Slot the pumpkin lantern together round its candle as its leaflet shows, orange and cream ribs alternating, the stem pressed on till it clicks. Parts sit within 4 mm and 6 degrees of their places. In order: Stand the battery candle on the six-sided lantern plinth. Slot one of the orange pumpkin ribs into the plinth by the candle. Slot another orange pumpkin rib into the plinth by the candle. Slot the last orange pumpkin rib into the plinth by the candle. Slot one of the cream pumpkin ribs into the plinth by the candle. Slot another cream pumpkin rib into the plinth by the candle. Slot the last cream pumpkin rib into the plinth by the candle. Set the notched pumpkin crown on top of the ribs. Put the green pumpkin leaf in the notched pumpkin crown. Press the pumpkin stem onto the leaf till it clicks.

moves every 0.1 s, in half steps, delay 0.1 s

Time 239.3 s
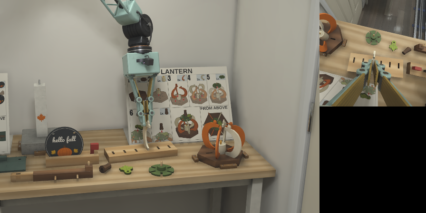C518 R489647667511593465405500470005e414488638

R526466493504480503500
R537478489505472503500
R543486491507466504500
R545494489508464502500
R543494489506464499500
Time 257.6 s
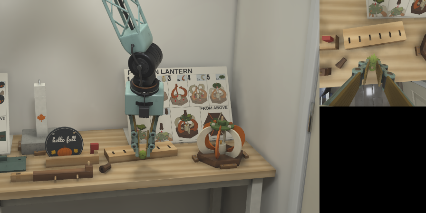C518 R491659631500596527600501495022e433476589

R564458528500536492500
R564460528500536492500
R564458528502536492500
R564460526502536492500
R566458526501536494500
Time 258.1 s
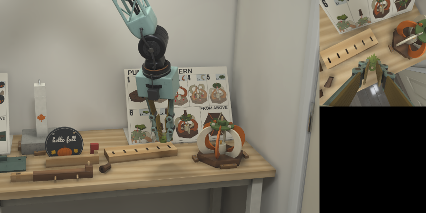C518 R507649638513596525594496465022e430474592

R566460528503536495500
R564462528503538496500
R564462528503538496500
R566462526500536498500
R566464526500536500500
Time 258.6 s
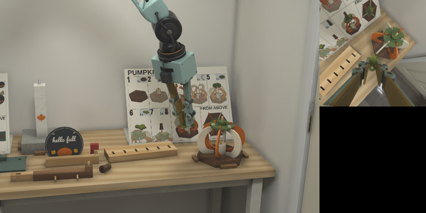C518 R524638645522596520576496435022e429474596

R566464528500536500500
R566468528500536500500
R566470526500536498500
R566474526501536496500
R564480526503536496500
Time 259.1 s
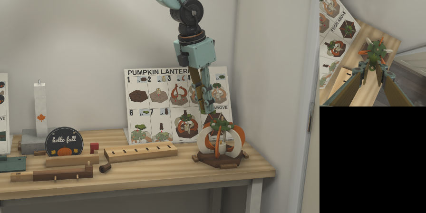C518 R543629653524596512549498413022e432481602

R564486526503536495500
R555502522503530495500
R545516520504524493500
R526528512502514492500
R507528504
